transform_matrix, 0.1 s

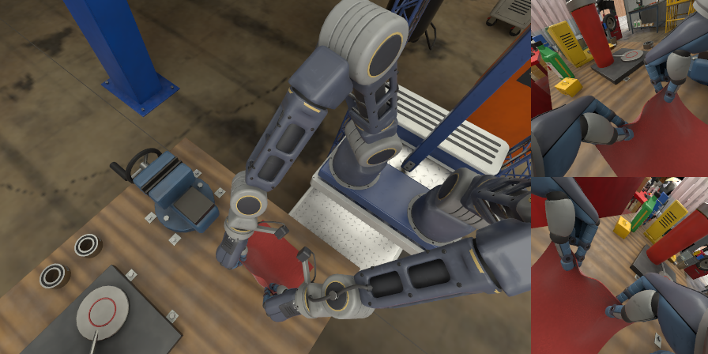R 650 -215 968, -10 15 -98, 99 1 -10, 0, tips 12 32 106, 14 44 106, 5 37 53, -9 36 47. L 657 -119 968, -21 -44 -88, -96 24 11, 0, tips 12 -32 106, 14 -43 106, 5 -38 53, -8 -36 47. Camera 723 -105 1664, -37 -26 -89, -62 78 3
right matrix: 0.006 0.995 -0.101 0.650 0.989 0.008 0.145 -0.215 0.145 -0.101 -0.984 0.968; gripper: 0.000; thumb: 0.012 0.032 0.106; index: 0.014 0.044 0.106; middle: 0.005 0.037 0.053; ring: -0.009 0.036 0.047
left matrix: -0.164 -0.965 -0.205 0.657 -0.868 0.240 -0.436 -0.119 0.470 0.107 -0.876 0.968; gripper: 0.000; thumb: 0.012 -0.032 0.106; index: 0.014 -0.043 0.106; middle: 0.005 -0.038 0.053; ring: -0.008 -0.036 0.047

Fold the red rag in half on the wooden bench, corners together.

right matrix: 0.009 0.994 -0.112 0.697 0.989 0.008 0.147 -0.218 0.147 -0.112 -0.983 0.964; thumb: 0.013 0.045 0.101; index: 0.015 0.032 0.101
left matrix: -0.157 -0.964 -0.214 0.705 -0.871 0.238 -0.430 -0.122 0.466 0.119 -0.877 0.964; thumb: 0.013 -0.047 0.101; index: 0.016 -0.031 0.101; middle: 0.005 -0.037 0.053
